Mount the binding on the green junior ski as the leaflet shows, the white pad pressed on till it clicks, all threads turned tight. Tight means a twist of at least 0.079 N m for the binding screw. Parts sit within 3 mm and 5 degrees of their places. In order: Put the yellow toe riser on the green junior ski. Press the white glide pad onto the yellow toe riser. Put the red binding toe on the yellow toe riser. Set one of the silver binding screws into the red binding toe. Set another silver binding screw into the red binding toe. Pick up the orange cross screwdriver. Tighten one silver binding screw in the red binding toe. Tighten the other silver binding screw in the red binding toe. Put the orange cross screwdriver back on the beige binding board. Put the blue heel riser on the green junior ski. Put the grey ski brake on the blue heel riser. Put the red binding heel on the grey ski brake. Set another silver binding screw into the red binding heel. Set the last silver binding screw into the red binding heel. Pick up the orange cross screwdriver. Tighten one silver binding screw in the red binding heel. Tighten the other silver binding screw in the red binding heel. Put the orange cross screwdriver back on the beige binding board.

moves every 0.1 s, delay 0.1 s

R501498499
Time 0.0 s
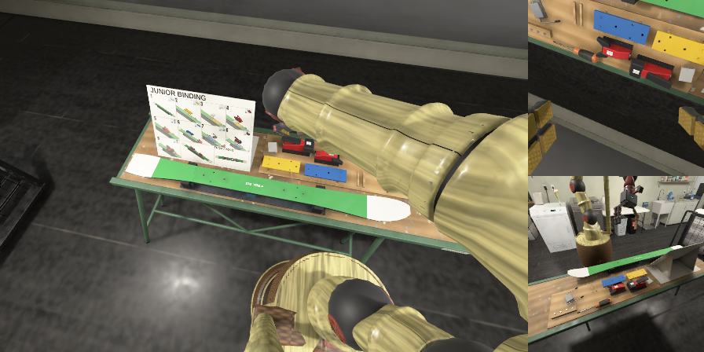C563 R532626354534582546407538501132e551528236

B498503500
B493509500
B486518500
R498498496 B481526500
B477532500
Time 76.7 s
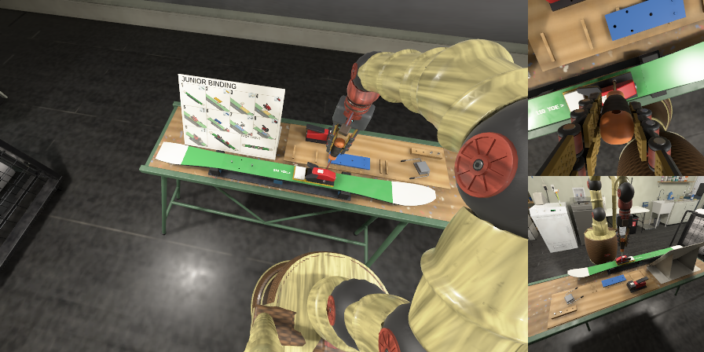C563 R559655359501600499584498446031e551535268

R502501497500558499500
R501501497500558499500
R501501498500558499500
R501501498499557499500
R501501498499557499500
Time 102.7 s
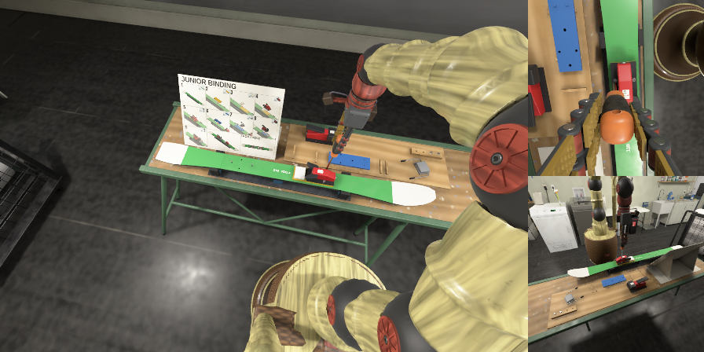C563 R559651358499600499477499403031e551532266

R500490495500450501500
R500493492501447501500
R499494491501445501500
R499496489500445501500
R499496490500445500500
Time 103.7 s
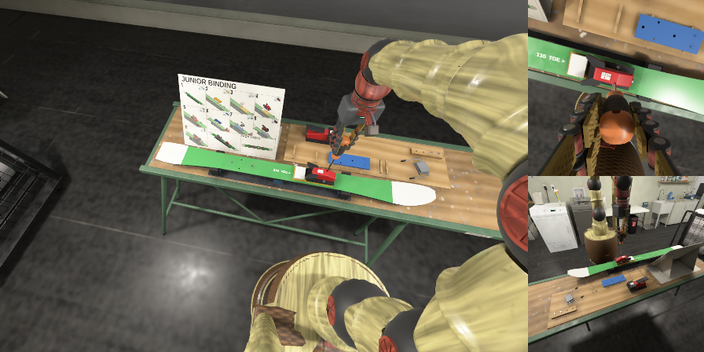C563 R558644352500600501598500521031e549530257

R499499490501445500500
R498498490501446500500
R499499490500448500500
R499499491500454499500
R500500493500462500500
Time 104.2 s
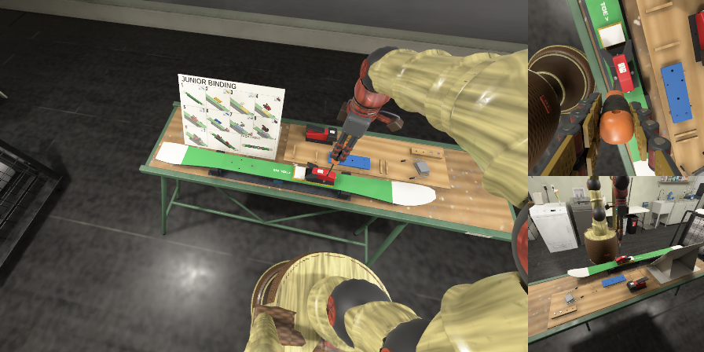C563 R557644347500600502535498594031e549529251

R500507496501475500500
R501514498501486500500
R501516499
R501513500
R501507500500500500500
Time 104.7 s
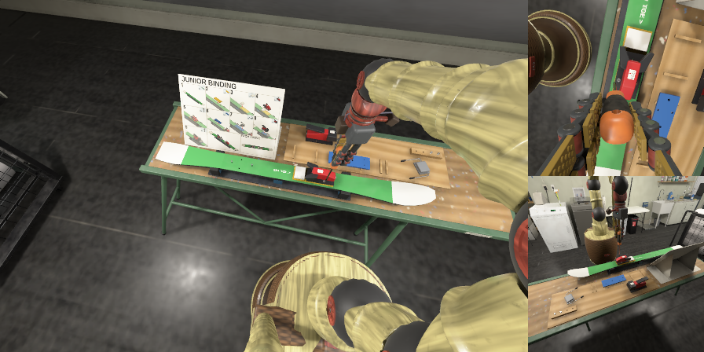C563 R556649346500600503494497600031e549530252

R501502499
R501499498
R501499498
hold
hold
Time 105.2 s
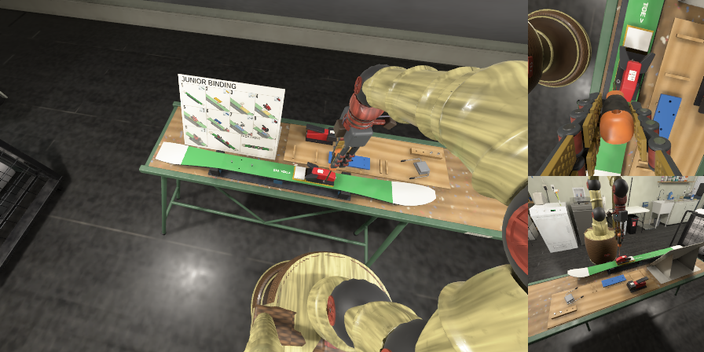C563 R556652346500600502494498600031e549530253

R501499500500495500500
R501499501500489500500
R501500502500483500500
R501501502501480500500
R501501502501481501500
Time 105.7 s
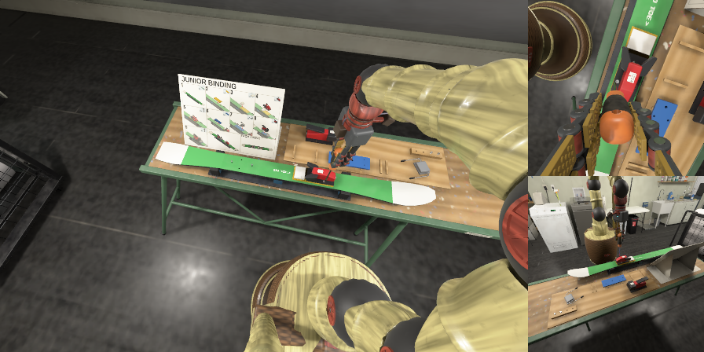C563 R556652347500600502479498598031e549530255

R501501501500485501500
R502501500500491500500
R502502499500496500500
R501502499
R501502499
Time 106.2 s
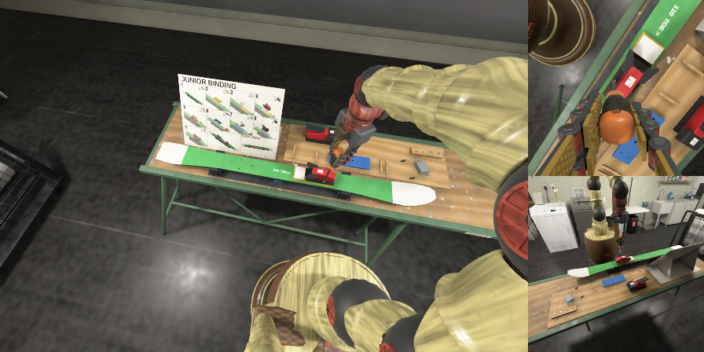C563 R556654348499600502457497590031e549531256

R501502499
R501503498
hold
hold
R501501499500523500500
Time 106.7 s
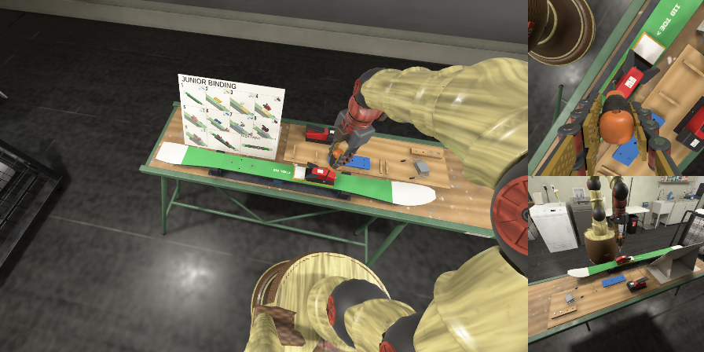C563 R557655348499600503457497590031e549531257

R501501500500546500500
R501501500500556500500
R501501500500556500500
R501501499500556500500
R501501499500557500500
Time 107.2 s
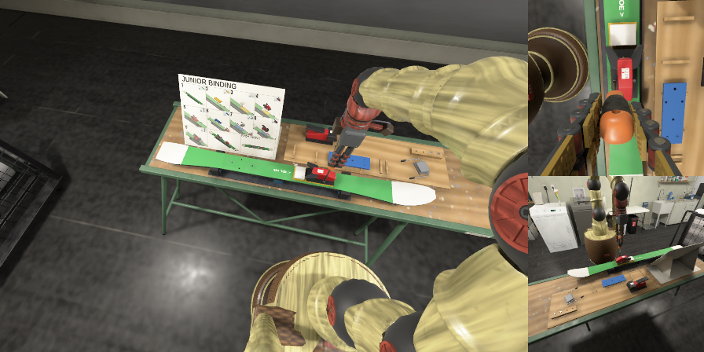C563 R557655348501600502529498596031e549531258

R502501499501557500500
R502501499501557500500
R502501499500557499500
R502501499500557499500
R502501498501556499500
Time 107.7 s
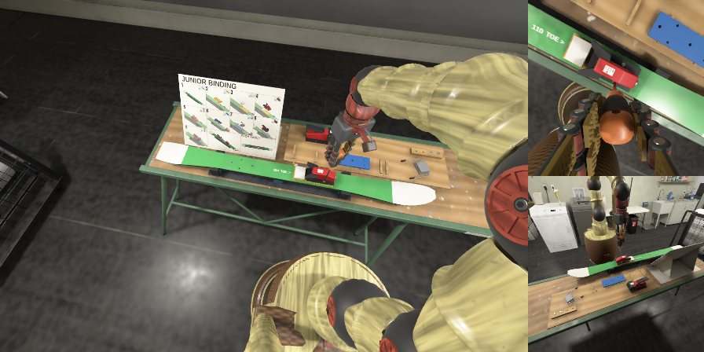C563 R557655349502600500597498523031e549531260

R502501498501556499500
R502501498500557499500
R502501498500557499500
R502501498500557499500
R502501497500557499500
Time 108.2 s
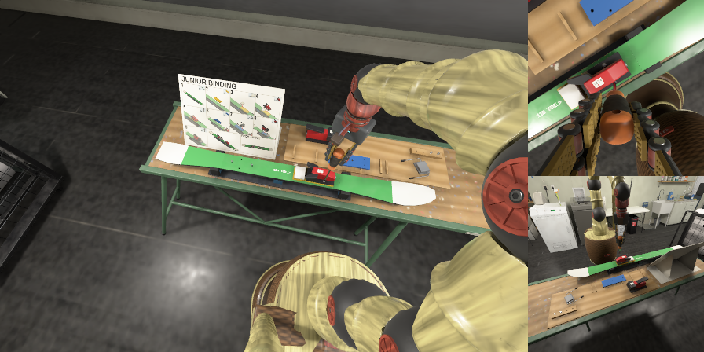C563 R557655349501600498576498435031e550531261

R501501497500557499500
R501501497500557499500
R501501497500556499500
R501501497500556499500
R501501498500557499500
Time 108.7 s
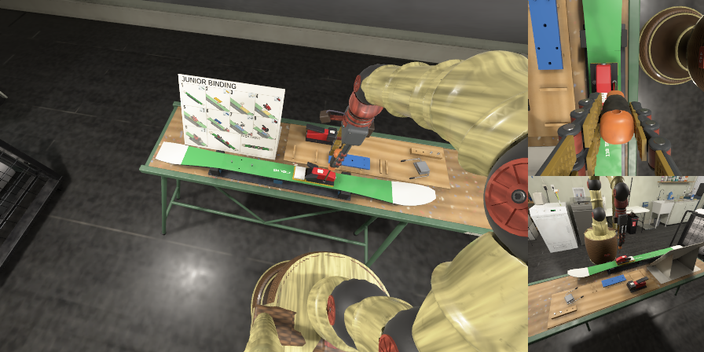C563 R557655348499600499473498404031e550531260

R501501498500557500500
R501501498500557500500
R500500498500553500500
R500499498500534499500
R500497498500509499500
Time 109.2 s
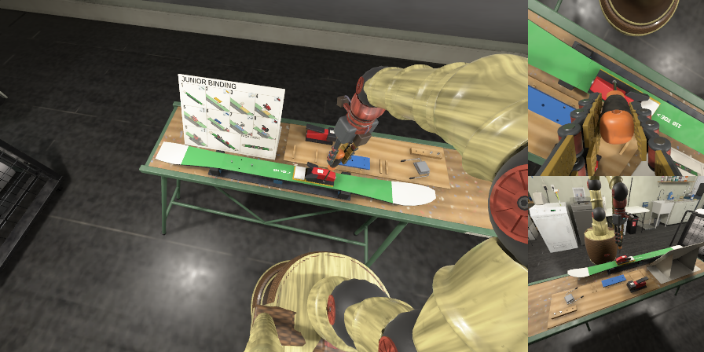C563 R557655348497600500407498464031e550531259

R501496499500478500500
R502496499500454500500
R502498499500444500500
R501499499500442500500
R501498499500442500500
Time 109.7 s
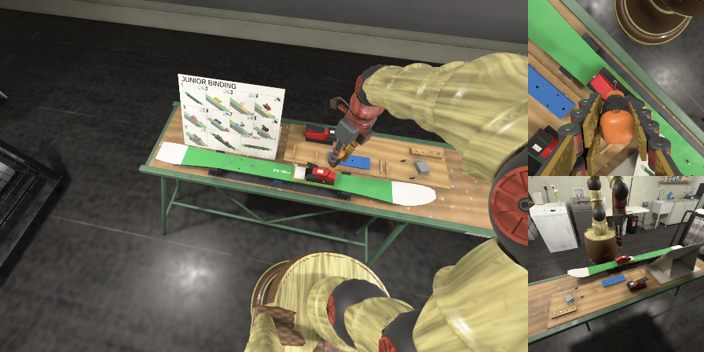C563 R557655348498600500425499434031e550531259

R502498499500442501500
R502498499500442501500
R501499500500442500500
R501498500500441500500
R500498499500441500500
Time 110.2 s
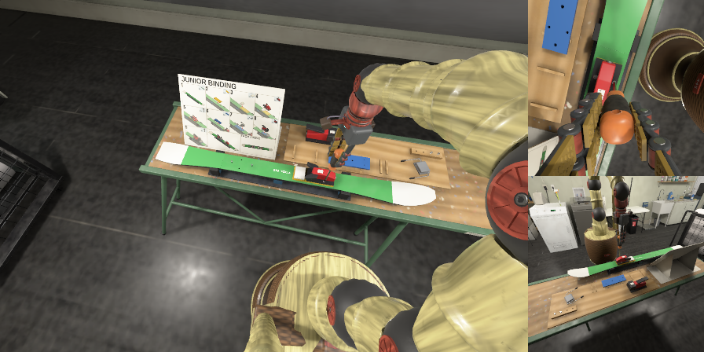C563 R557655348500600498523498403031e550531260

R500498499500442500500
R500499499500442500500
R501499499500441500500
R501499499500441500500
R500498499500442500500
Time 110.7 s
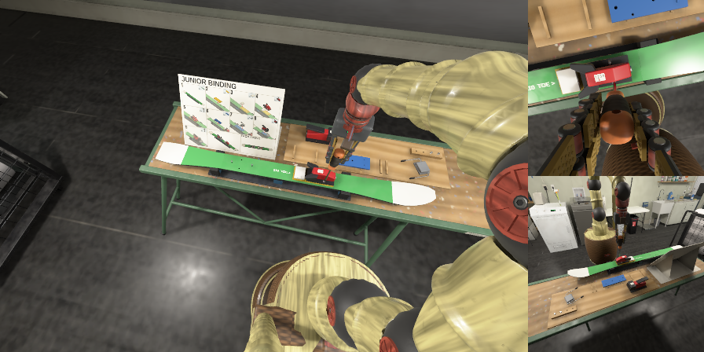C563 R557655348502600500597498476031e549531259

R500498499500442500500
R500498498500441500500
R500499498500441500500
R501498498500442501500
R501498498500442501500
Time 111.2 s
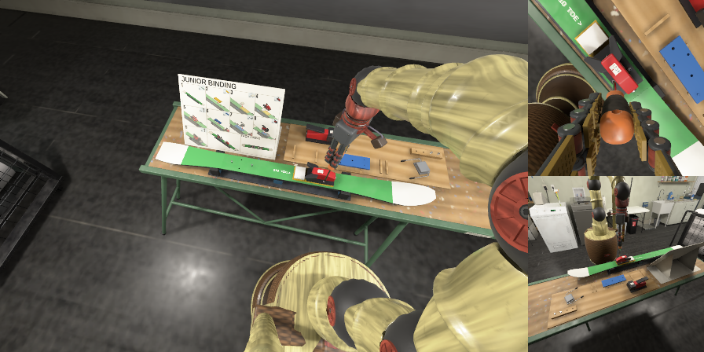C563 R556655348502600502567497575031e549531258

R501498498501441500500
R500499498501445500500
R500500498500465500500
R501502499500491500500
R501502500500522500500
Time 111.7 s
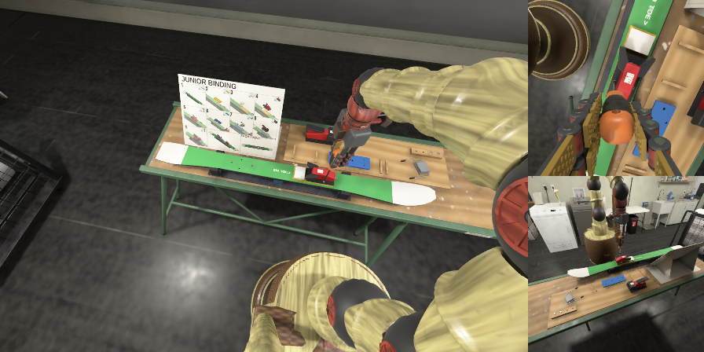C563 R556655348500600503479497598031e549531257

R501501499500546500500
R501501499500557500500
R502501499500559500500
R502501499500560500500
R502501499500560500500
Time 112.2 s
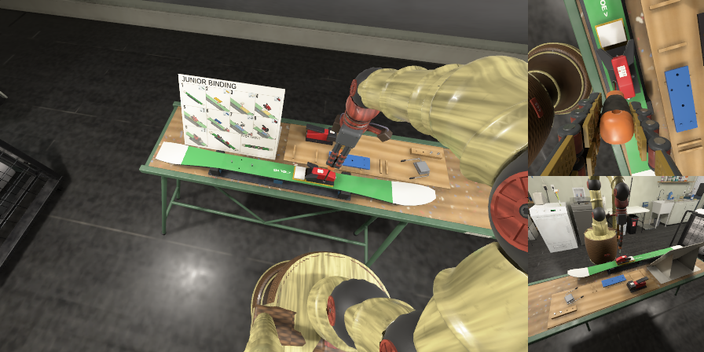C563 R557655348501600502551498586031e549531258

R502501499500560500500
R502501499500559500500
R502501498500559499500
R502501498501560499500
R502501498501560499500
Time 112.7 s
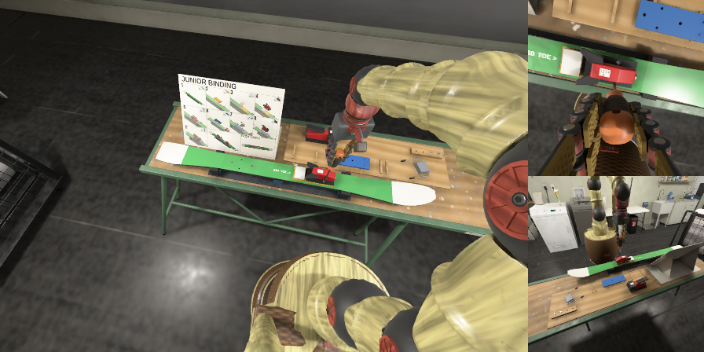C563 R557656349502600500600498495031e549531260

R502501498500560499500
R502501498500559500500
R502501497500559499500
R502501497500560499500
R501501497500560499500
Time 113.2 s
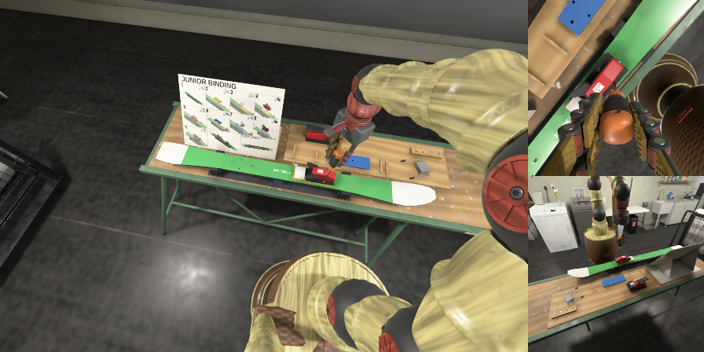C563 R557656348500600498542498409031e550531261

R501501497500560499500
R501501497500560499500
R501501497500560500500
R501501498500559500500
R500501498500559499500
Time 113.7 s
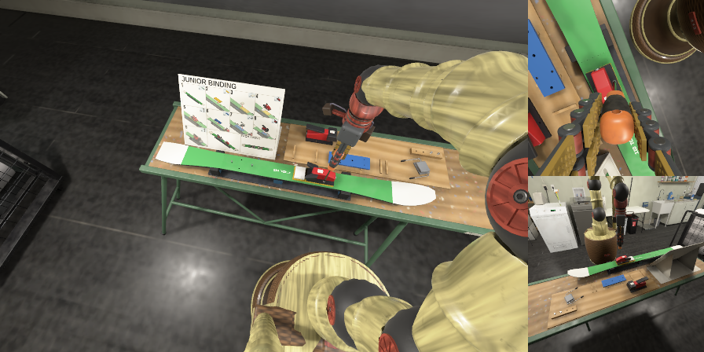C563 R557656348498600499439498421031e550531260

R500501498500556499500
R501501498500536500500
R501501498500514500500
hold
hold
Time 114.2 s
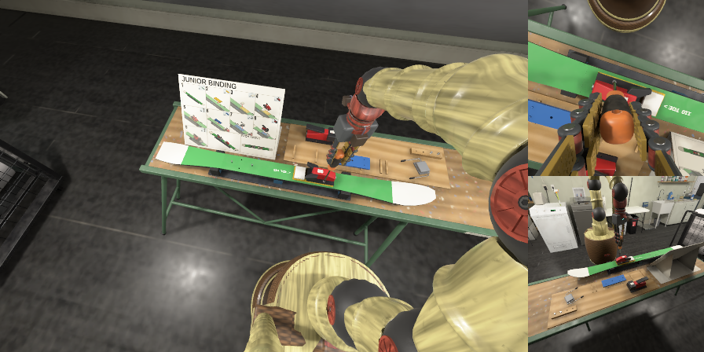C563 R557656348498600501401498484031e550531259

R501499498
R502497498500496500500
R502496498500476500500
R502496499500455500500
R501498499500444500500
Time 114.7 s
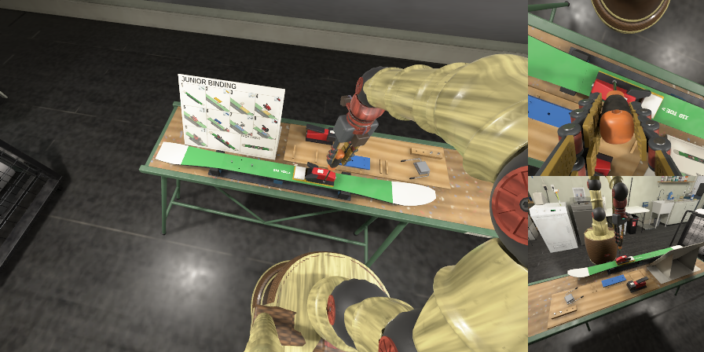C563 R557655347498600500405498469031e550531258

R501499499500442500500
R502499499500441500500
R502498499500441500500
R501498499500442500500
R501498499500442500500
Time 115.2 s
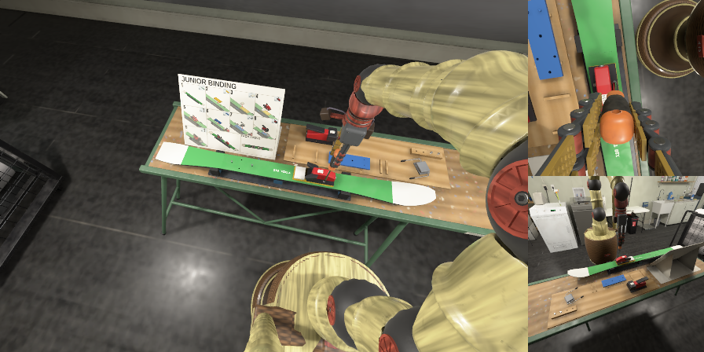C563 R557655348499600499470498405031e550531260

R501499500500441500500
R501499500500441500500
R501498499500442500500
R501498499500442500500e500503501
R500498499500441500500
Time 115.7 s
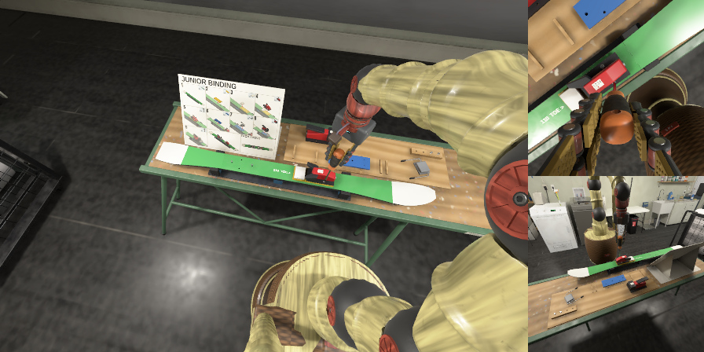C563 R557655348501600499570498429031e549531260

R500499499500441500500
R500498499500442500500
R500499499500442500500
R500498499500441500500
R500498498500441500500
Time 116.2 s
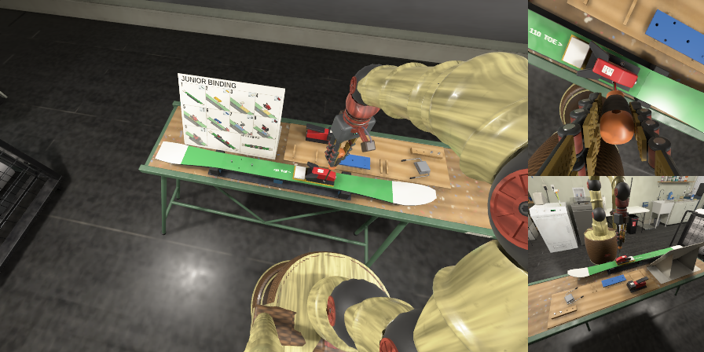C563 R557654348502600501596498529031e549531258

R501498498500442500500
R501498498500442501500
R501498498500441501500
R501499498501445500500
R500501498501466500500
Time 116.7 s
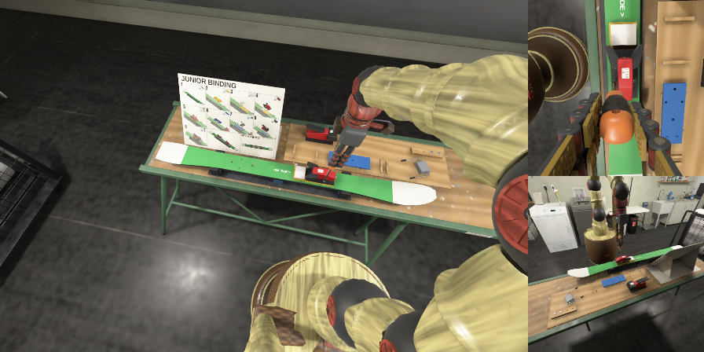C563 R557654348500600502508498600031e549531257

R500502498500491500500
R501502499500522500500
R501501500500546500500
R502501500500557500500
R502501500500559500500
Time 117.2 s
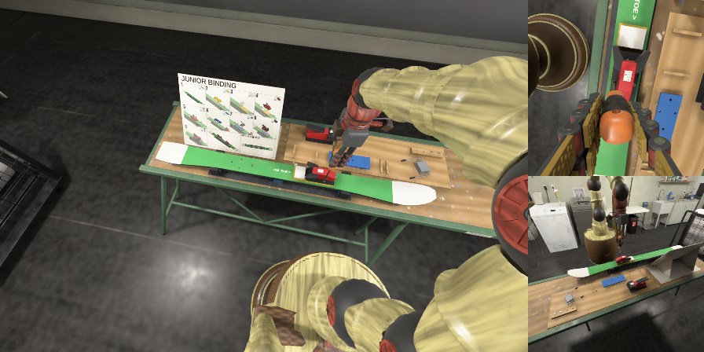C563 R556655348500600503501497600031e549531258

R502501499500560500500
R502501499500560499500
R502501499501559499500
R502501499501559499500
R502501498501560500500
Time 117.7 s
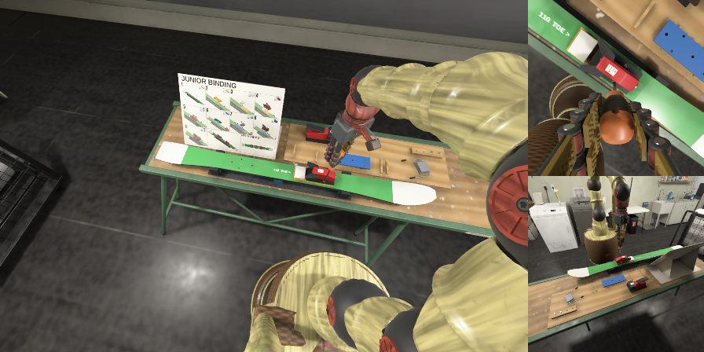C563 R557655348502600501593498537031e549531259

R502501498500560500500
R502501498500560499500
R502501498500559499500
R502501498500559499500
R502501497500560499500
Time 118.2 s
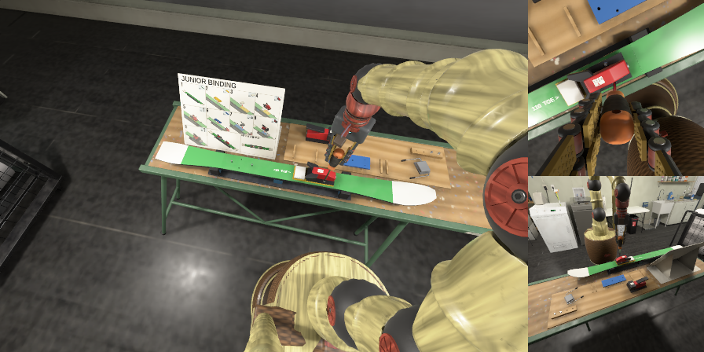C563 R557655348501600499582498443031e550531260

R502501497500560499500
R502501497500560499500
R501501497500560499500
R501501497500559499500
R501501497500559499500
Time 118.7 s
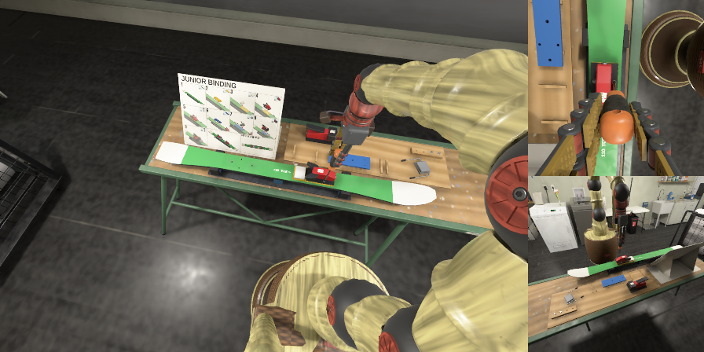C563 R557655348499600498488498401031e550531260

R501501498500560499500
R501501498500560500500
R501501498500556500500
R500499498500536499500
R500497498500510499500
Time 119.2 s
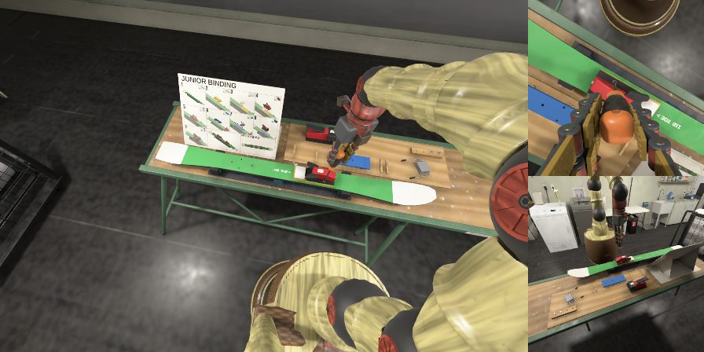C563 R557655348497600500404497472031e550531259

R501496499500478500500
R502496499500454500500
R502498499500444500500
R502499499500442500500
R502499499500442501500
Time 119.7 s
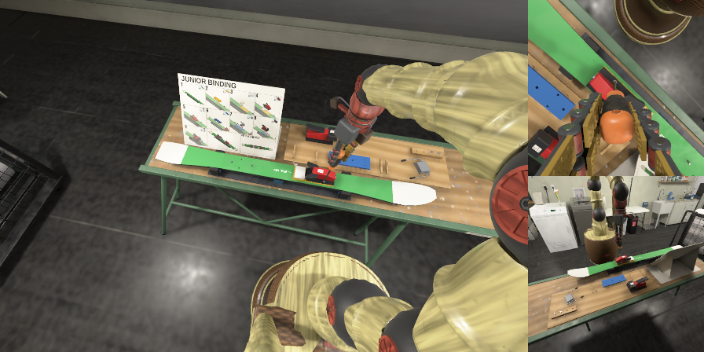C563 R557655348498600500418499442031e550531259

R501498499500442500500
R501498499500441500500
R501498499500441500500
R501498499500442500500
R501498500500442500500
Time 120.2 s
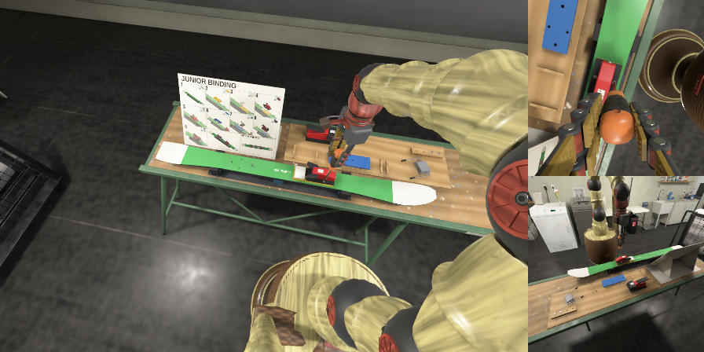C563 R557655348500600498524498403031e550531260

R501499500500441500500
R500499499500441500500
R500499499500442500500
R500498499500442500500
R500498499500441500500
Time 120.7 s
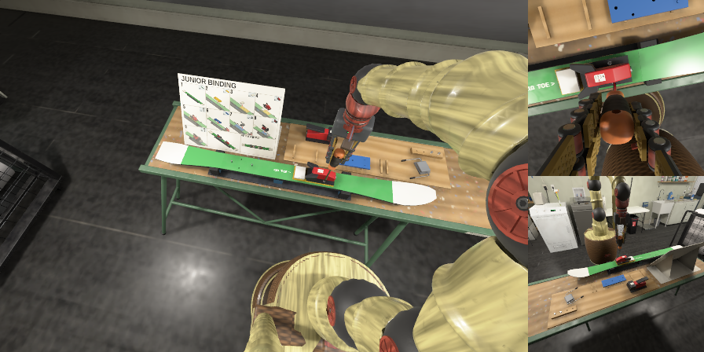C563 R557655348502600500597498475031e549531259

R500498499500441500500
R500498498500442500500
R501498498500442501500
R501498498500441501500
R501498499500441500500
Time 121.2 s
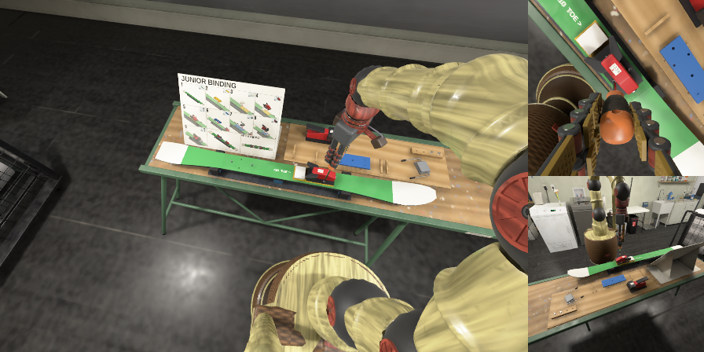C563 R556655348502600502575497566031e549531258

R500499498501441500500
R500499498501445500500
R501498498500466500500
R501498499500488500500
hold
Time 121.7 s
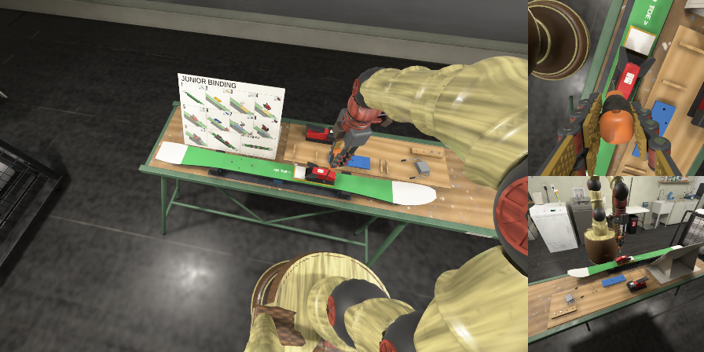C563 R556655348500600503479497598031e549530257

hold
R501500498
R501502498500503500500
R501502499500523500500
R501501499500546500500
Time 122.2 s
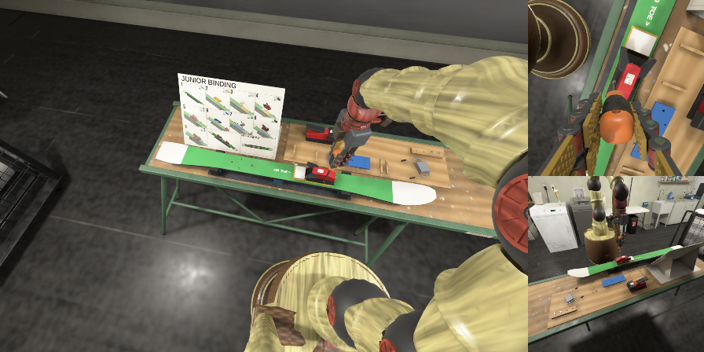C563 R556655348500600503479497598031e549531257

R501501499500557500500
R502501500500559500500
R502501500500559500500
R502501499500559500500
R502501499501559500500
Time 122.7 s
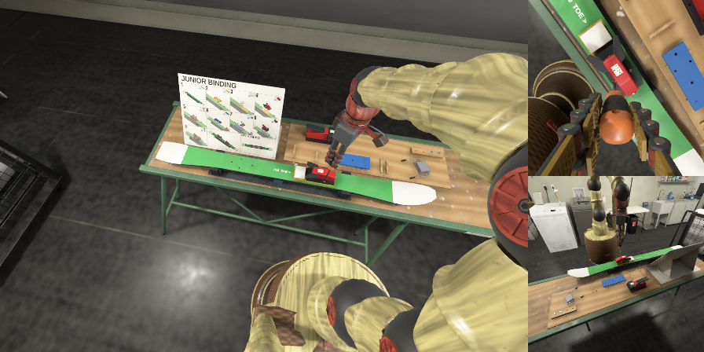C563 R557655349501600501569498573031e549531259

R502501498501559500500
R502501499500560499500
R502501499500560499500
R502501498500559500500
R502501497501559500500
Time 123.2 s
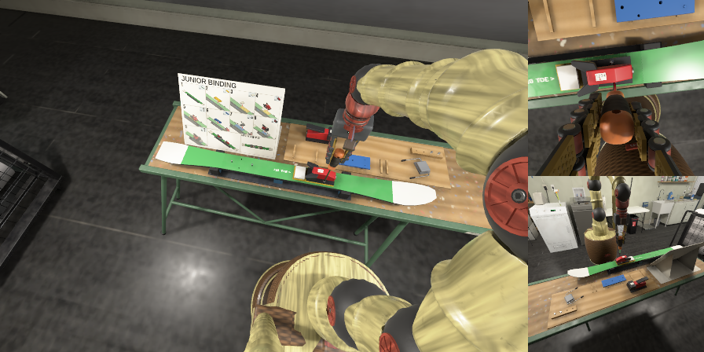C563 R557655349502600499593498463031e550531260

R502501497501559499500
R501501498500559499500
R501501498500560499500
R502501498500560499500
R502501497500559500500
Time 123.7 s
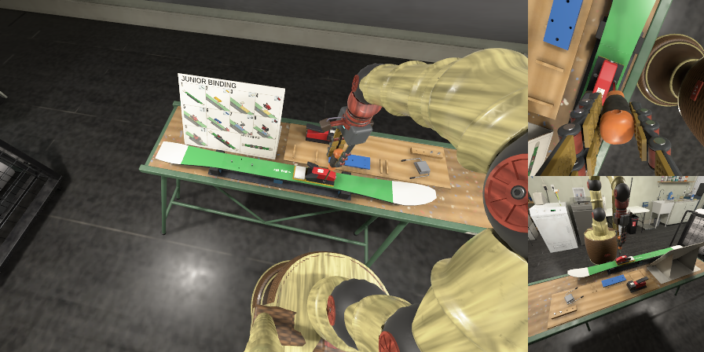C563 R557655348500600498521498402031e550531261

R501501497500559500500
R500501497500559499500
R500501498500560499500
R500501498500560499500
R501501498500555500500
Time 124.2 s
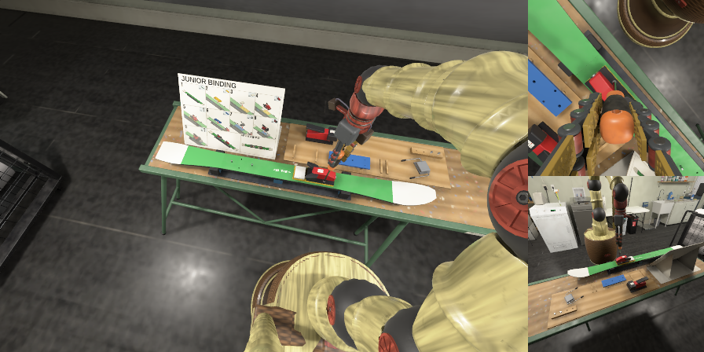C563 R557655348498600499423498436031e550531260

R501499498500535500500
R501497498500510500500
R501496499500479500500
R501497499500454500500
R502498499500443500500
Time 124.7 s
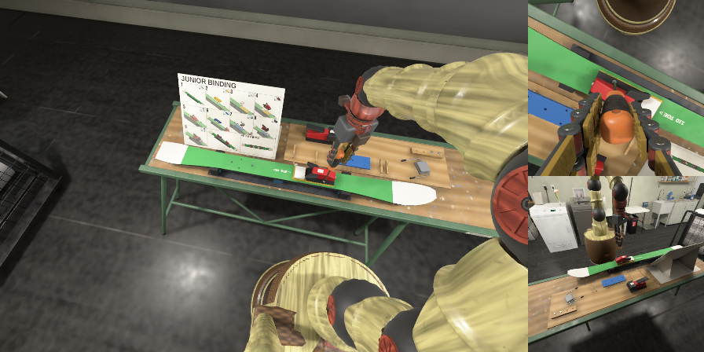C563 R557655347498600500405498470031e550531258

R502498499500442500500
R502498499500442500500
R501498499500442500500
R501498499500442500500
R501498499500442500500
